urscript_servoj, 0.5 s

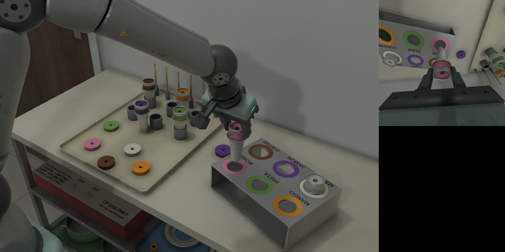R joints 39 18 6 106 20 36 -48, 524 -268 194, 43 0 -90, 0 100 0, 41. Torso joints 507. Base. Camera -154 -628 735, 66 49 -57, 58 -81 -2
servoj([0.6857, 0.3148, 0.1015, 1.8543, 0.3546, 0.6331, -0.8428])
rq_move(160)
set_torso([0.507])
set_base([0.000, 0.000, 0.0000])

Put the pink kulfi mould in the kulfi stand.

servoj([0.6983, 0.3116, 0.1042, 1.8738, 0.3645, 0.6208, -0.8639])
rq_move(184)
